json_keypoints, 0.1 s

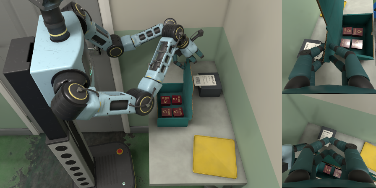R 602 63 293, 61 10 -79, 16 -99 0, 0, tips 19 -5 131, 19 7 131, -19 5 131, -19 -7 131. L 572 139 171, 20 -71 -68, -97 -5 -23, 2, tips 19 7 132, 19 -11 131, -19 -10 131, -19 8 132. Base. Camera 235 -720 1051, 7 63 -77, 98 -17 -5
{"right": {"points": [529.2, 51.5, 387.4, 600.2, 73.2, 292.6, 603.4, 53.5, 292.6], "thumb": [18.6, -5.1, 131.1], "index": [18.6, 7.3, 131.1], "middle": [-18.6, 5.1, 130.9], "ring": [-18.6, -7.4, 130.9]}, "left": {"points": [548.1, 223.7, 252.2, 561.4, 138.1, 168.5, 582.4, 139.1, 173.6], "thumb": [18.6, 7.2, 131.7], "index": [18.6, -10.6, 131.2], "middle": [-18.6, -10.4, 131.1], "ring": [-18.6, 7.9, 131.6]}, "base": [0.0, 0.0, 0.000]}

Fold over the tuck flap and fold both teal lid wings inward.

{"right": {"points": [531.1, 50.9, 376.7, 602.4, 72.8, 282.1, 605.6, 53.1, 282.1], "thumb": [18.6, -1.5, 130.2], "index": [18.6, 2.3, 129.1], "middle": [-18.6, 0.0, 128.6], "ring": [-18.6, -1.9, 129.1]}, "left": {"points": [548.0, 224.0, 252.3, 562.1, 138.3, 168.9, 581.5, 139.2, 173.6], "thumb": [18.6, 1.3, 128.2], "index": [18.6, -2.1, 127.2], "middle": [-18.6, -1.9, 127.1], "ring": [-18.6, -0.5, 127.1]}, "base": [0.1, 0.1, 0.000]}
